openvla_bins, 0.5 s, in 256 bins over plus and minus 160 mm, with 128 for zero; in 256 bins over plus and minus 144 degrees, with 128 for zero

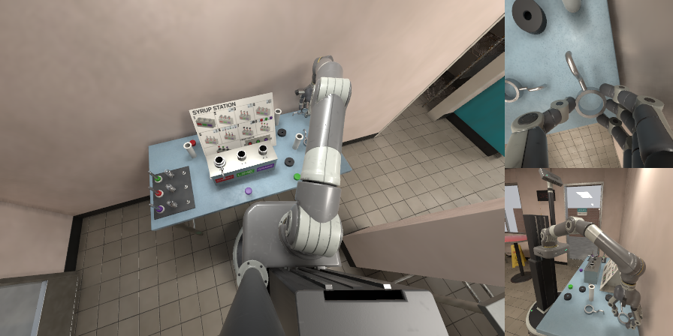R 334 -358 1045, 0 42 91, 1 -91 42, 51, tips 0 -35 175, 30 27 176, 0 40 178, -30 26 177. Base. Head 0 63. Camera 844, 0 -45 -89

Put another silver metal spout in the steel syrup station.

72 148 50 128 121 114 61 128 128 128 128 128 128 128 128 128 128 128 128 128 128 128 128 128
